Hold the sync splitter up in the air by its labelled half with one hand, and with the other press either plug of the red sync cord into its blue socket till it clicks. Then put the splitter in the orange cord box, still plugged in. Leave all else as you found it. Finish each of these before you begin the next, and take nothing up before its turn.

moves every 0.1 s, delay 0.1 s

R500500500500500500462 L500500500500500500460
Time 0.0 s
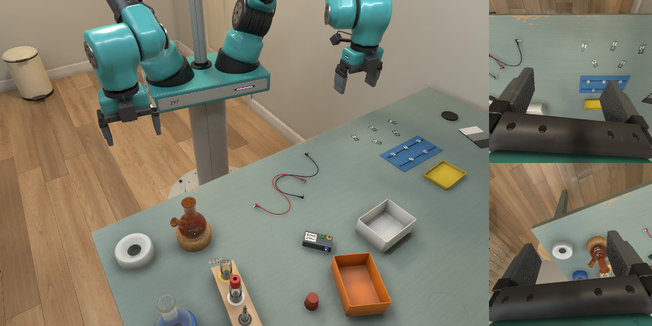C541 R438614404500600500593500538094 L578617464500600500593500537094

R503501499502508498500 L498502496500497500460
R509502498505521496500 L496505489499492499460
R518505494506529494500 L493508482499491499460
R527507491507531494500 L491510477499492499460
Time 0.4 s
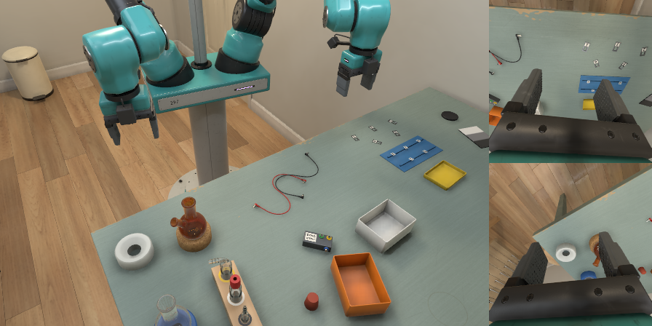C541 R441614403505600504598495518070 L577618461501600499590500544070

R536510487507530494500 L489513474499492499460
R544513484506530494500 L489513473499493499464
R547514482506529494500 L489513474499494500500
R548515481506527494500 L489513473499494500500
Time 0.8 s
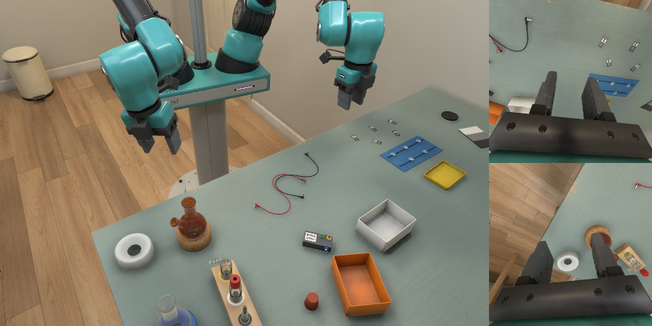C541 R460620396518598510593486467056 L572624448502600498584499555029

R548515481506525494500 L488513473499495499500
R548515482505524495500 L488512473499495499500
R548515481504523495500 L489512473499495500500
R548516481504522495500 L489513473499495500500
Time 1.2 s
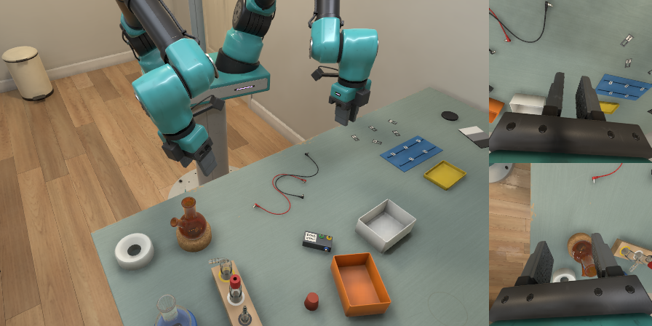C541 R481626388529595509574484434056 L567629436503600497579499561020

R547516481505522495500 L489513473499495499500
R548517481505523495500 L489513473499495499500
R548517481504523495500 L489513473499495500500
R547517481504523495500 L489512474499494500500
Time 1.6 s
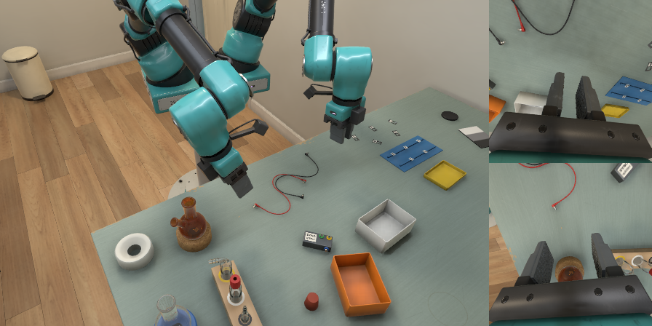C541 R502633381537593505546486412056 L562635425504600496574499567020

R547519480504525494500 L488512473499494499500
R547520480505526494500 L488513473499494499500
R545520481506528494500 L490512475499494499500
R542521482506529494500 L492511479499494499500
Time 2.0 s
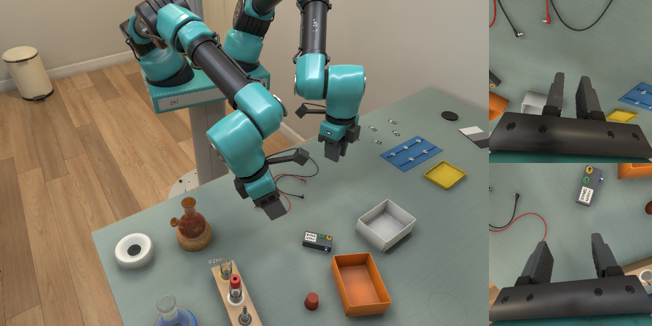C541 R522642373545589497508493401056 L558640413506600496567499574020

R536521485505527494500 L493508482499493499500
R529522488503522495500 L494507485499491499500
R518516492502514497500 L496504490499493500500
R507507496501506499500 L498502496499497500500
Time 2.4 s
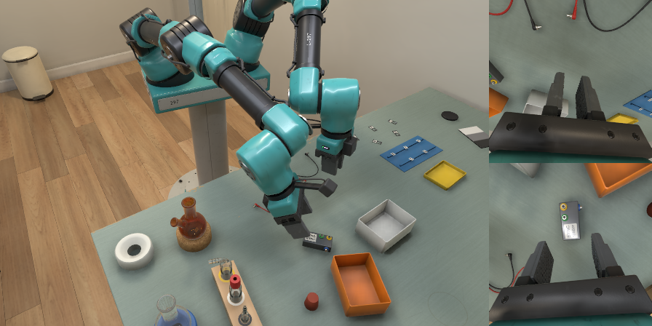C541 R535650368548587488475500403056 L555643407507600496559499581020

hold
R500500500
R500501500499500500490
R503507499
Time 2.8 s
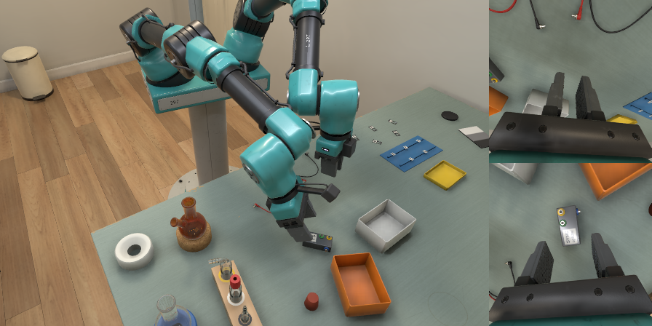C541 R535651368548587487474500403052 L555643407507600495558500581020

R508519499499501500500
R509526500
R506523500500501500500
R502515499
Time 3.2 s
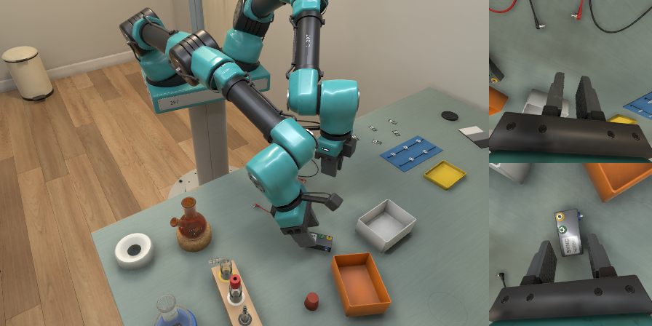C541 R538658367548587486473499404046 L555643407507600495558500581020

hold
R500501500
R500500500500500500460
R500500500500500500460
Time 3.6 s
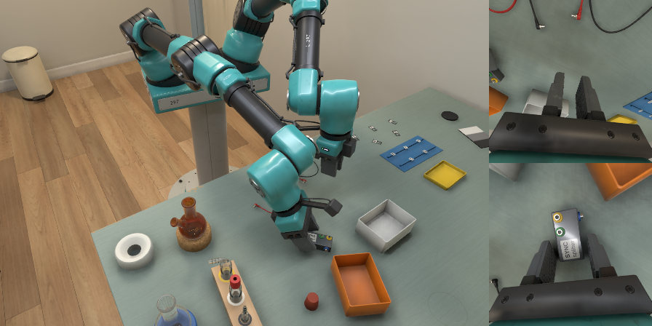C541 R538661367548587486473499404041 L555643407507600495558500581020

R500500500500500500460
hold
hold
hold
R496482505502501498500
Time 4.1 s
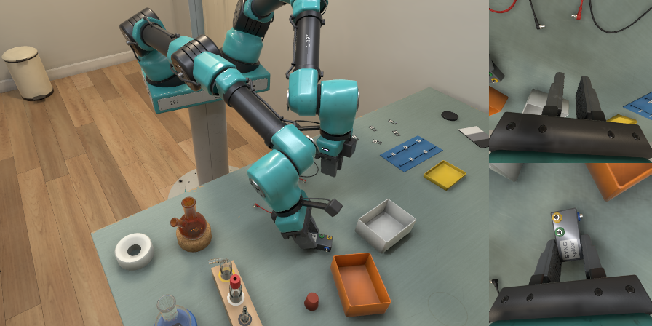C541 R538661367548587486473499404031 L555643407507600495558500581020

R491465510505502497500
R486454515508504495500
R484456520511504493500
R481452522511505492500
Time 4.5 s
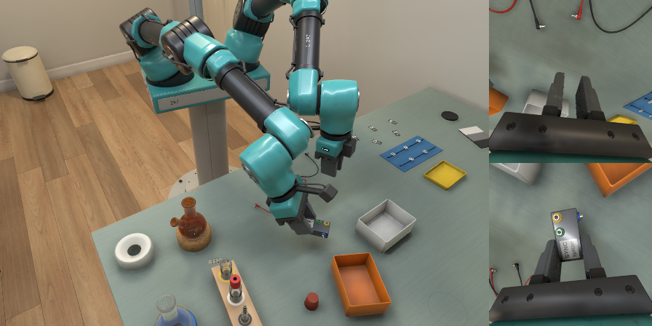C541 R535649371551585490469507405031 L555643407507600495558500581020

R480454523511504493500
R479455524510504494500
R478456524510504495500
R478456524510504494500
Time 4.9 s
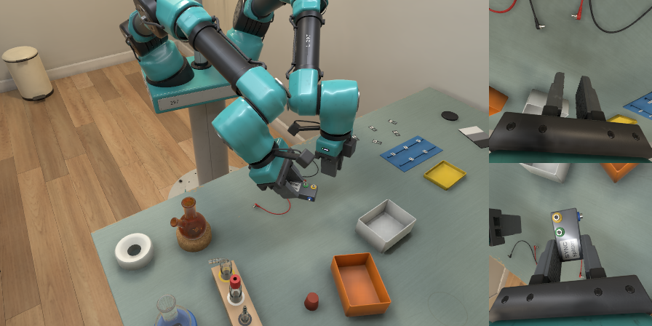C541 R525627382560580499464526411031 L555643407507600495558500581020

R477456524509503494500
R477457525509503495500
R477457525509503495500
R477458525509503495500
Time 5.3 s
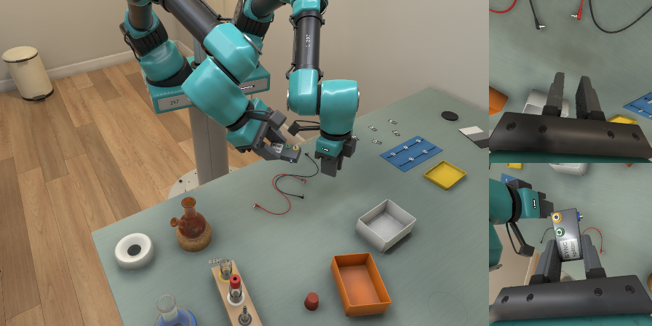C541 R515608392567574506462541417031 L555643407507600495558500581020

R477458524509503494500
R478458525509503494500
R477457525509504495500 L497501499
R477457526509504495500 L482501494
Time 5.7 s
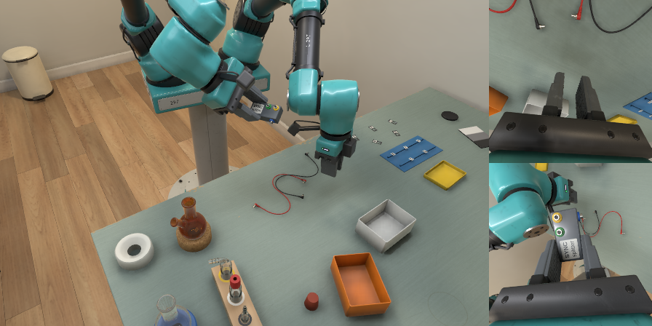C541 R505590403573567511461554425031 L555643407507600495558500581020

R477458525509504494500 L465502487
R476458525510504493500 L455504484
R476458525511504493500 L452507483
R476458526512505492500 L452508482
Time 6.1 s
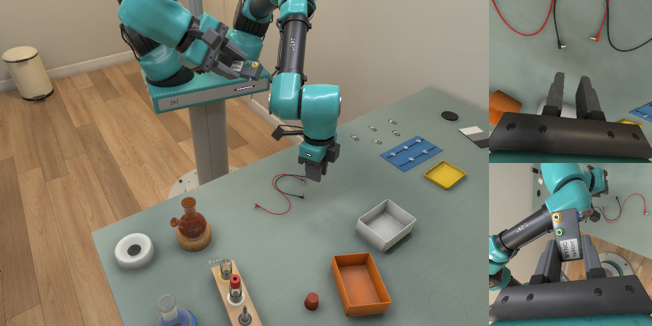C541 R497574412579560514462565435031 L542644402507600495558500581020

R477459525513506491500 L453510482
R481464521516507489500 L454514483
R486472516517506489500 L458517484
R492485508511504493500 L471520488
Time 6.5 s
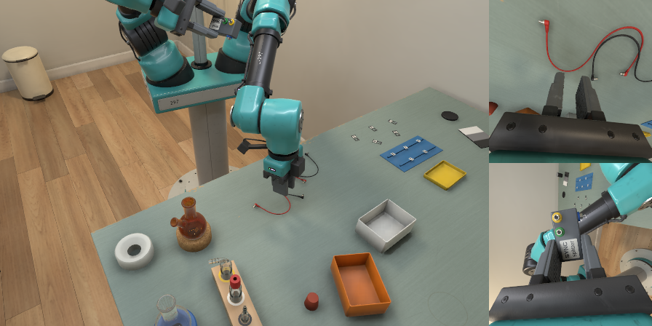C541 R487557423587546517466582453031 L522649394507600495558500581020

R498495502 L484520493
R501499500501500499500 L493513496
hold
hold
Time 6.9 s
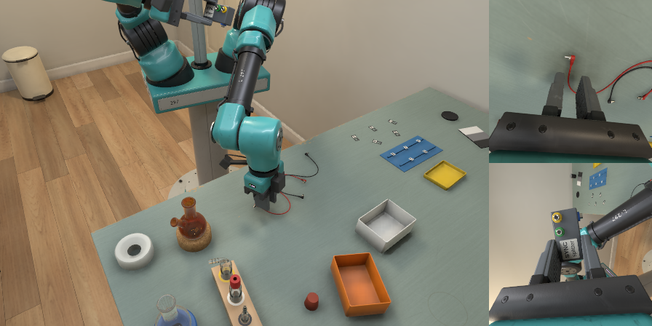C541 R485553425590539518470588463031 L513656390507600495558500581020

hold
L499507500
L498514501
L499515501500501500500
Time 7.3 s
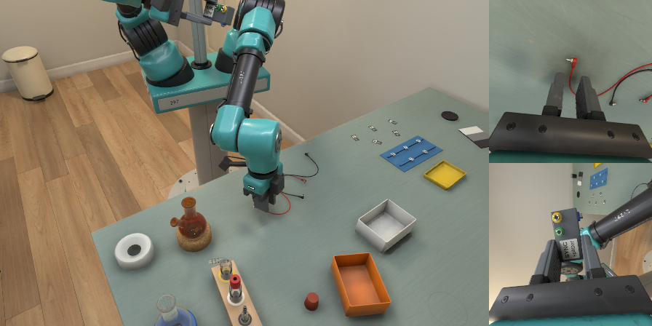C541 R485553425590539518470588463031 L513659390507600495558500581020

R500500500 L500510500
L500506500
hold
hold
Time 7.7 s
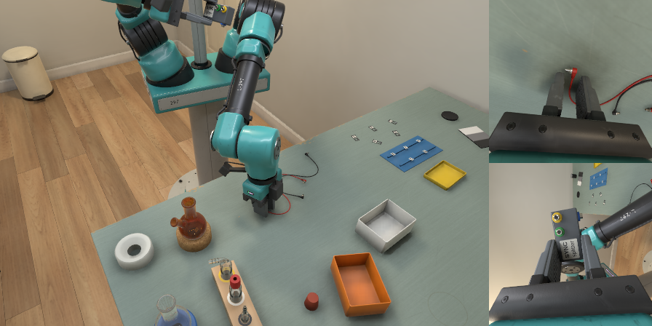C541 R485553425590539518470588463031 L513662390507600495559500581020

hold
L499500500500500500480
hold
hold
hold
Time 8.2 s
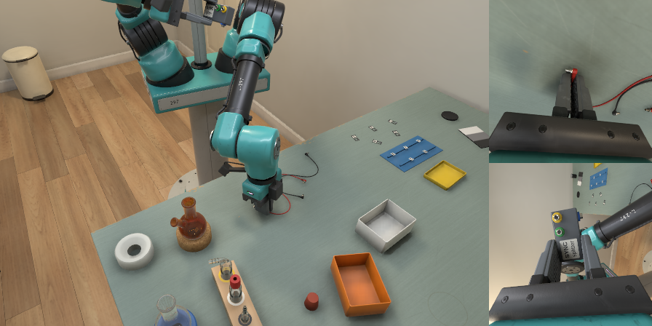C541 R485553425590539518470588463031 L513662390507600495559500581003

hold
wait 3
L500491501500506500500
L500481502500513500500
L500475503500520500500
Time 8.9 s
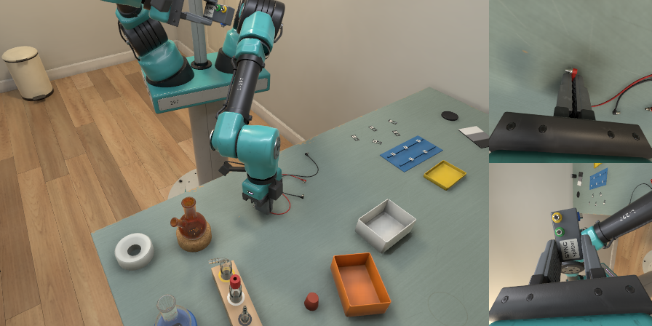C541 R485553425590539518470588463031 L513659391507600494564500577003

L500474505500526500500
L500472508500528500500
L502469511501528500500
L503468514501528500500
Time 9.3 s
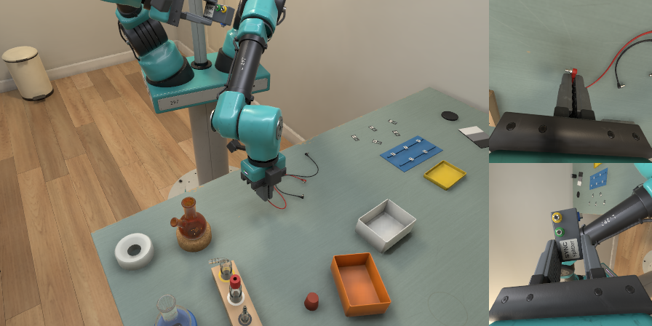C541 R485553425590539518470588463031 L512649393505600492586500552003

R499500498 L503467517500528500500
R497498492503502498500 L503466519500528500500
R495495486507503495500 L504465520501528501500
R494494483510504493500 L504463521501528501500
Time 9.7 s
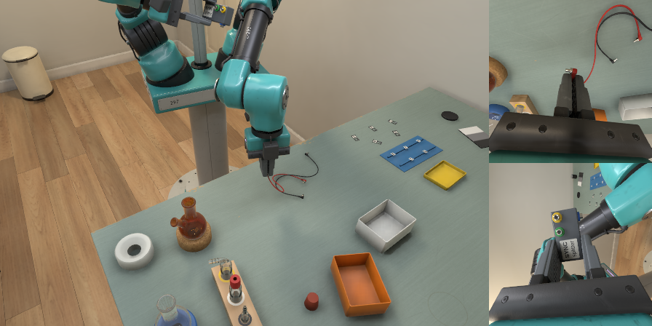C541 R485553423591537518470589465031 L514635400501600491599500512003

R495495483511505493500 L505462523500528500500
R496496487511506493500 L505461524500529500500
R498497492511505492500 L505462524501528500500
R499499496511505492500 L506461524501526500500
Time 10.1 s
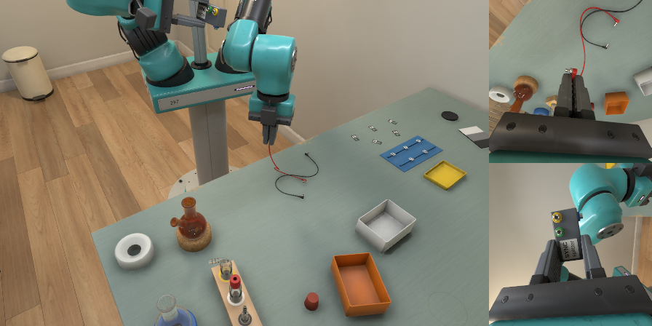C541 R483551417595526516478596481031 L516619410497600491595500469003

R501501499511505492500 L507461524501522500500
R503501503511505493500 L508461522500513500500
R505503506512505493500 L508460519
R507503509511505493500 L508461517
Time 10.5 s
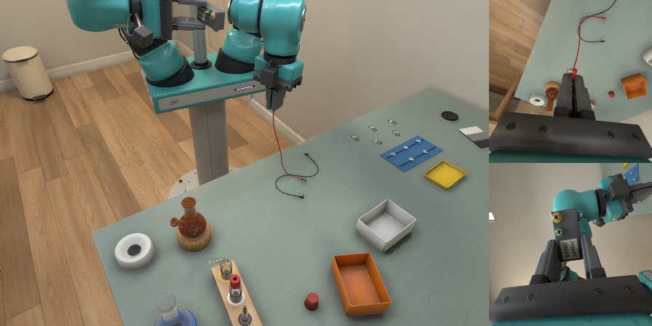C541 R483551417599511511489599502031 L519599421495600492581500441003

R509505510511505492500 L507462515
R510505512511506492500 L506462513
R512506513511505493500 L505462510
R513506514511505493500 L504464507
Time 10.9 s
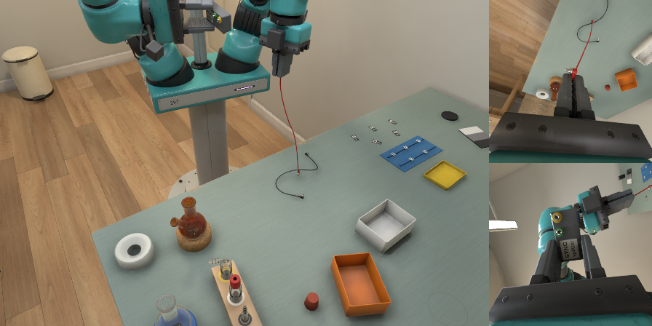C541 R487553421600498503501598519031 L521583428495600493581500441003

R515507514512505492500 L503467504501498501500
R516507514511505492500 L500477502501490506500
R517507513511505493500 L499488500502481512500
R519507513511505493500 L501495501502477515500
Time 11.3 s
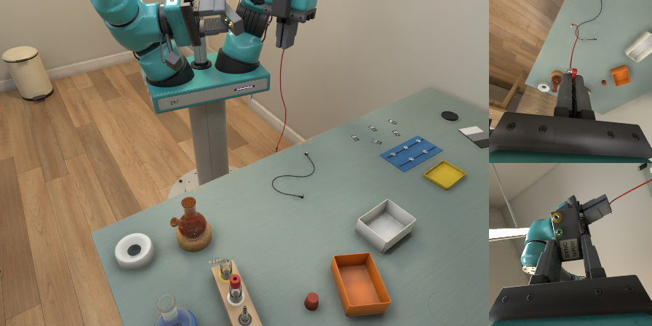C541 R494556427599487495514593535031 L522571429489599493586506450003

R520508512511505493500 L502499501502476515500
R522508510511505492500 L503501502502476515500
R522508508511505492500 L503502502502476515500
R523507505510505493500 L505504501502476515500
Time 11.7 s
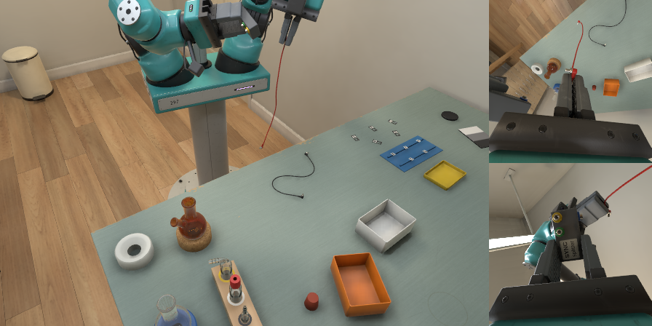C541 R503559432596478484527583549031 L523570430470595488595528484003

R521506503510504494500 L504506501501476515500
R519505501509503495500 L505507501501476515500
R515503500506503495500 L504507501502477515500
R509502499503502497500 L505507499502476515500
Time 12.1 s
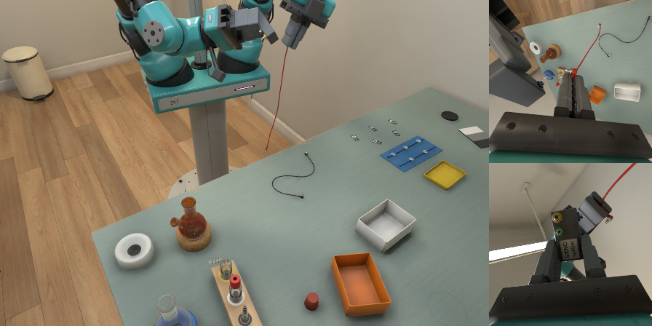C541 R512562433593473475536573558031 L525573430456587477586548518003

L504506499501476515500
L503506498502476515500
L502505497502476515500
L500502496501477514500
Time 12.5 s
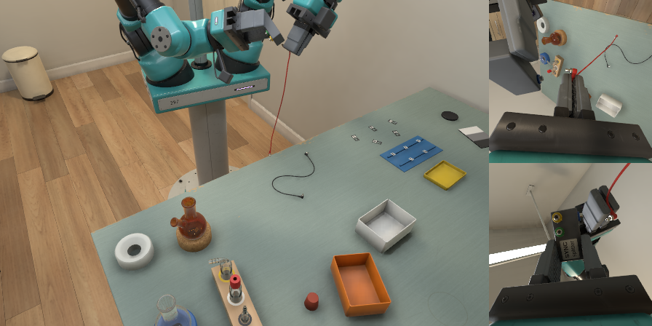C541 R513562433592472473538572558031 L526576429448576462561564546003

L498501495501480513500
L498500496501488508500
hold
hold
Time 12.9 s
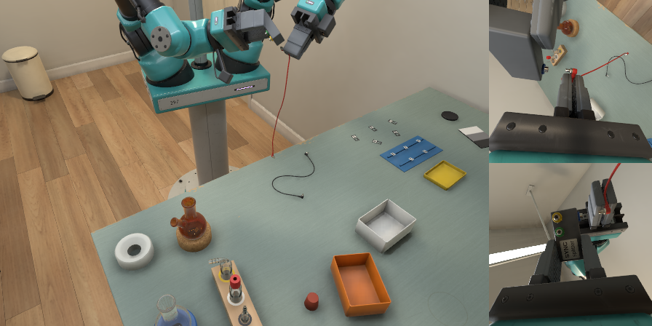C541 R513562433592472473538572558031 L526576428448569450538571559003

hold
hold
hold
hold
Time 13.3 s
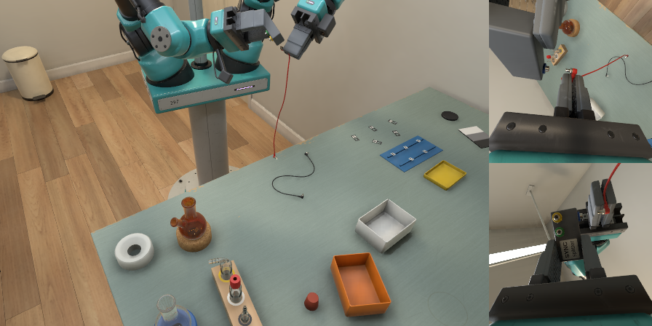C541 R513562433592472473538572558031 L526576428448569450538571559003

hold
hold
hold
hold
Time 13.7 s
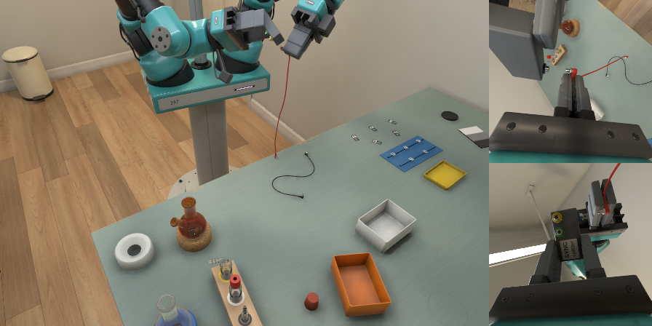C541 R513562433592472473538572558031 L526576428448569450538571559003

hold
hold
hold
hold
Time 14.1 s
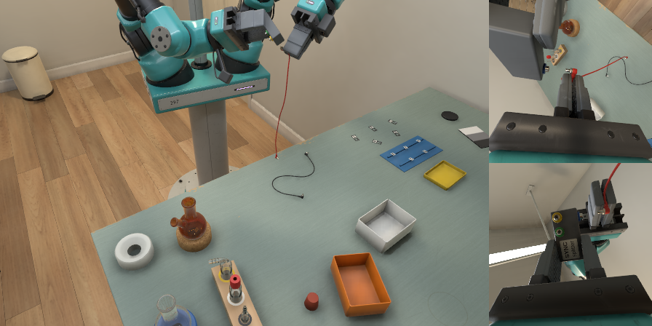C541 R513562433592472473538572558031 L526576428448569450538571559003

hold
hold
hold
hold
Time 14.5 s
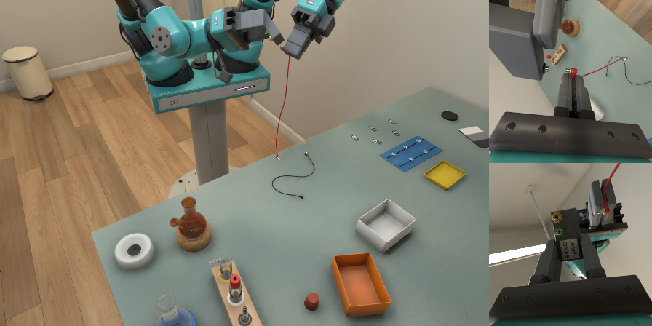C541 R513562433592472473538572558031 L526576428448569450538571559003

hold
L499497498
L498493496
L498492495
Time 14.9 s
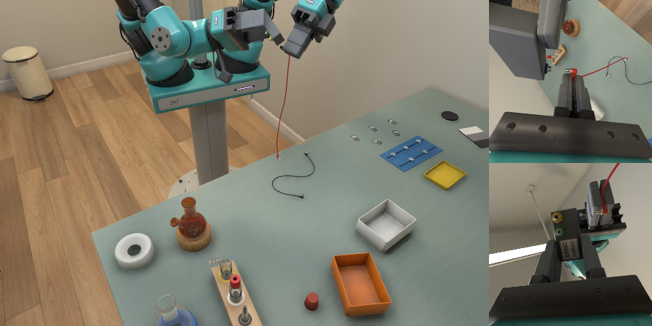C541 R513562433592472473538572558031 L525575427448569450538571559003

L498493495
hold
hold
hold
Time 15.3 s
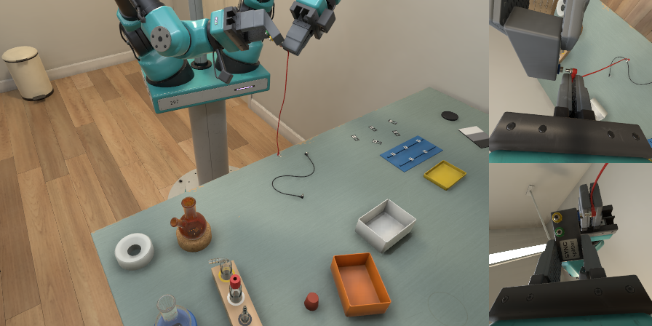C541 R513562433592472474538572558031 L525573426448569450538571559003

hold
hold
hold
L499499499
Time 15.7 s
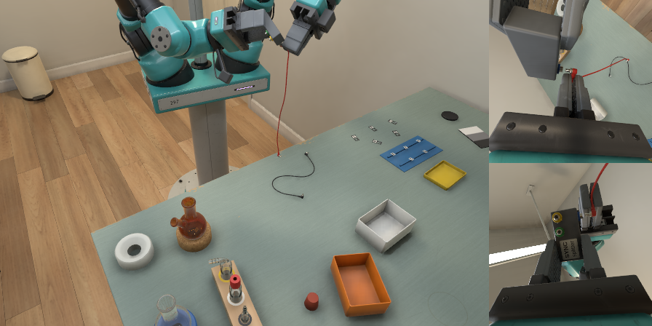C541 R513562433592472474538572558031 L525573426448569450538571559003

L499498499
L499497498
L498496497
L497495496
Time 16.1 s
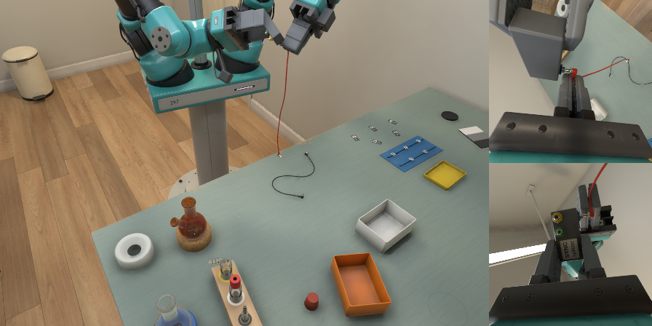C541 R513562433592472473539572558031 L524572425448569450538571559003

L497495496
L497495496
hold
L500500500
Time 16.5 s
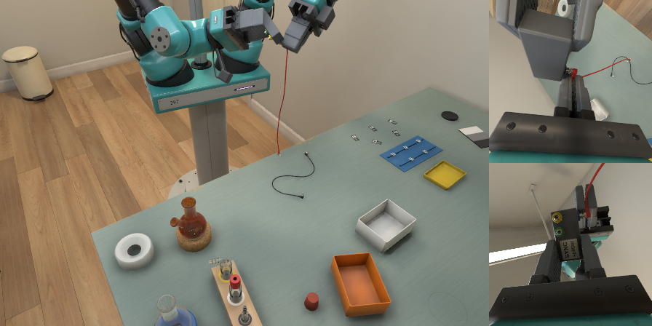C541 R513561433592471473540572557031 L524571424448570450539571559003

L501503503
R501502501501499501500 L501503503
hold
hold
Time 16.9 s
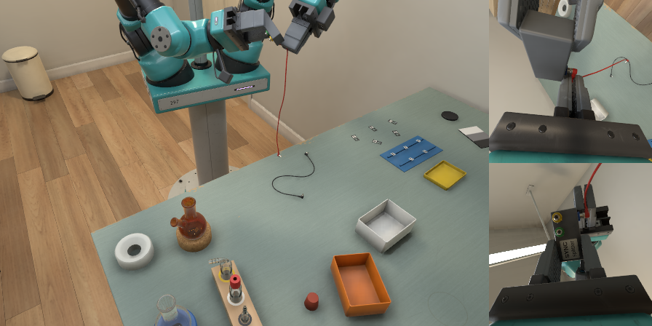C541 R513562433592472474538571559031 L524572425448569450538571559003

hold
hold
L500499499
L499498499500500500510
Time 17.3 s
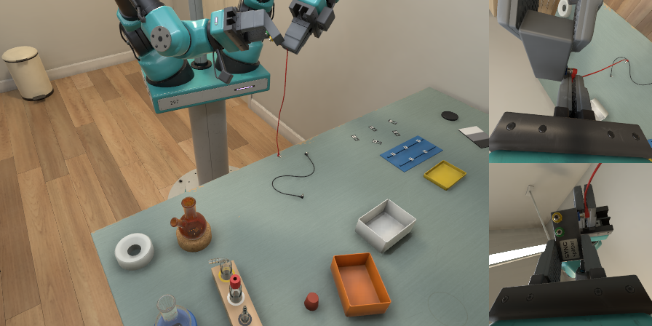C541 R513562433592472474538571559031 L524571425448569450538571559003

R500500500 L499498499500500500507
hold
hold
L500499499
